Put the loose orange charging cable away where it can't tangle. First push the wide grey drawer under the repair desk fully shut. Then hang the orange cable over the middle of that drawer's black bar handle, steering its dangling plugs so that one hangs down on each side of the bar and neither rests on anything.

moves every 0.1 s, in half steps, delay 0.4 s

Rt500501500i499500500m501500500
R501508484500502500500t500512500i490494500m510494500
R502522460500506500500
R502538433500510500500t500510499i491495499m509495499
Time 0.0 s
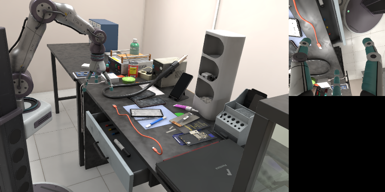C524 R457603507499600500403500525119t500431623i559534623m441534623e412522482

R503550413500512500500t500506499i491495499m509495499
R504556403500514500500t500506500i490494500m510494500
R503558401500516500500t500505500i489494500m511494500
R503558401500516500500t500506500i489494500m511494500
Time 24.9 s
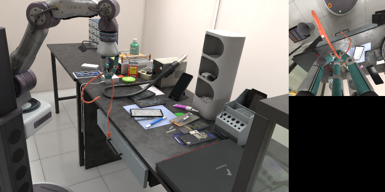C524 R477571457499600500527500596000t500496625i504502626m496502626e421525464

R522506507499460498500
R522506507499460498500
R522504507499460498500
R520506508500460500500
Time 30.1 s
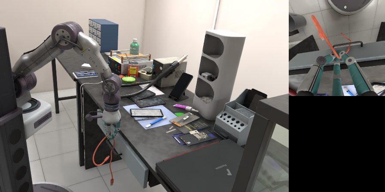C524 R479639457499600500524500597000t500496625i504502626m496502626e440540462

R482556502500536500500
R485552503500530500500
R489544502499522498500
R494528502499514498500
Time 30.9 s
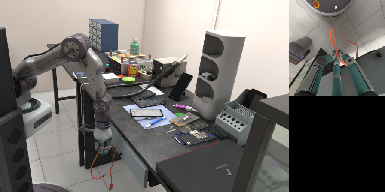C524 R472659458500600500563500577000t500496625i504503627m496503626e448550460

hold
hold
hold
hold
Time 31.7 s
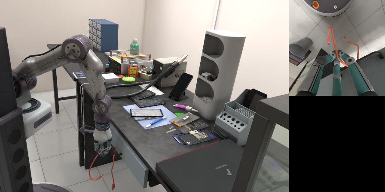C524 R472659458500600500564500577000t500496625i504502627m496503626e448550460

hold
hold
hold
hold
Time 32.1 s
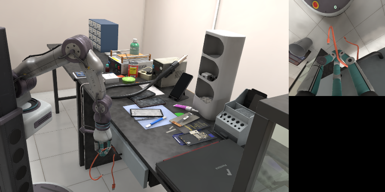C524 R472659458500600500564500577000t500496625i504502627m496503626e448550460

hold
Rt500510493i485491488m515492488
Rt500490498i505503496m495503496
Rt500474499i522513497m478513498
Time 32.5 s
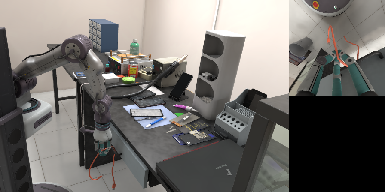C524 R472659458500600500564500577000t500496625i504502627m496503626e448550460

Rt500471500i525514498m475514499
Rt500479500
hold
hold
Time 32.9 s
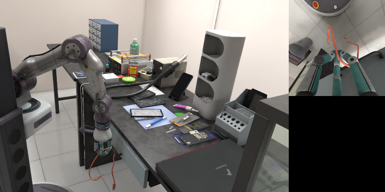C524 R472659458500600500564500577010t500486623i509505624m491505623e448550460

hold
hold
hold
R496484501
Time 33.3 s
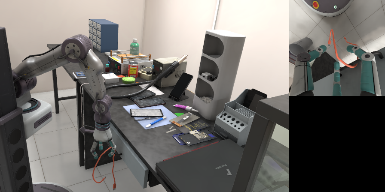C524 R472659458500600500564500577055t500465623i529517623m471517623e448550460

R491460501
R488432501
R489412498
R488400496
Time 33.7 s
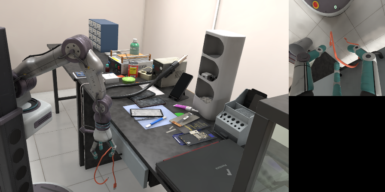C524 R472659458500600500564500577056t500465623i530517623m470517623e448550460

R489396495
R491406497
R493420497
R496450498
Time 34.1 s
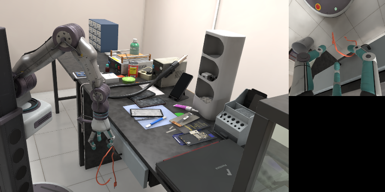C524 R470642457500600500564500577056t500465623i530517623m470517623e438537461

R499478498
hold
R501500502
hold
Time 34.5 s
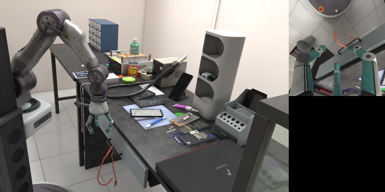C524 R468626456500600500564500577056t500465623i530517623m470517623e427528462

hold
hold
hold
hold
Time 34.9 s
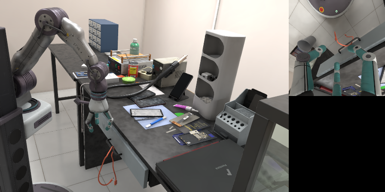C524 R468625456500600500564500577056t500465623i530517623m470517623e427528462

hold
hold
hold
hold
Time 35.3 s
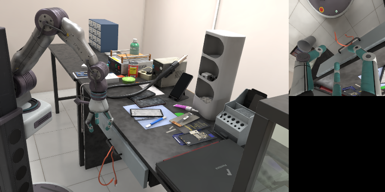C524 R468625456500600500564500577056t500465623i530517623m470517623e427528462

hold
hold
hold
hold
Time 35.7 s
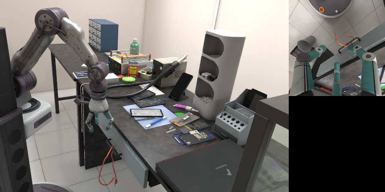C524 R468625456500600500564500577056t500465623i530517623m470517623e427528462

hold
hold
hold
hold
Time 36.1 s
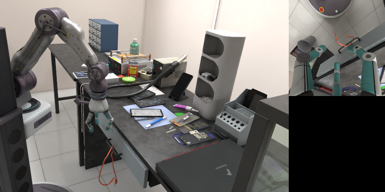C524 R468625456500600500564500577056t500465623i530517623m470517623e427528462

hold
hold
hold
hold
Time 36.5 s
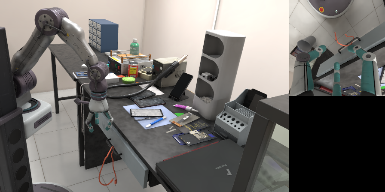C524 R468625456500600500564500577056t500465623i530517623m470517623e427528462

done
